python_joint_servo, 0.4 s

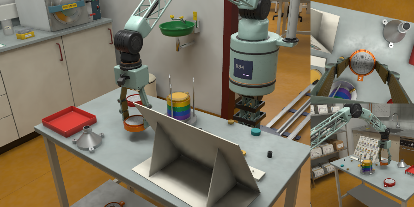R joints 2 61 65 0 53 -5, 1029 -27 82, 1 0 -100, 6 -100 0, 107. Torso joints 154. Base. Camera 1877 890 756, -66 -62 -44, -66 75 -6
arm.servo_j([0.028, 1.060, 1.138, 0.005, 0.933, -0.090])
arm.gripper.move(0.107)
torso.move(0.154)
base.move(0.000, 0.000, 0.000)

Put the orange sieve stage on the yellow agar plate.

arm.servo_j([0.022, 0.940, 1.139, 0.000, 1.060, -0.090])
arm.gripper.move(0.101)
